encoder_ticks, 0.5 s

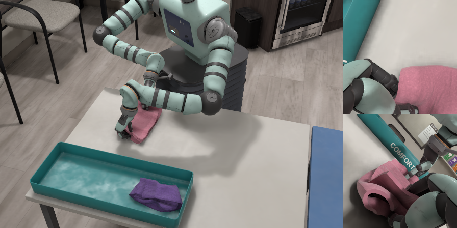R joints 82 20 -91 117 32 -94 120, 394 127 16, 29 21 -93, 76 54 36, 6, tips 14 33 102, 17 51 105, 4 52 105. L joints 58 51 -40 96 88 -109 89, 552 221 15, -35 -5 -94, -93 -14 35, 6, tips 15 -23 105, 19 -41 105, 6 -42 106. Torso joints 170. Base. Camera 1096 1226 1072, -46 -61 -64, -80 61 0
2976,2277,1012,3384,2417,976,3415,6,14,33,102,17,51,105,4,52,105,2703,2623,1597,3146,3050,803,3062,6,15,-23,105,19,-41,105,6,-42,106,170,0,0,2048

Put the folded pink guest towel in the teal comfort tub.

2987,2284,1041,3407,2456,951,3406,0,14,47,97,17,38,100,4,45,102,2726,2638,1597,3161,3088,775,3086,0,15,-50,95,16,-29,99,5,-34,101,170,0,0,2048
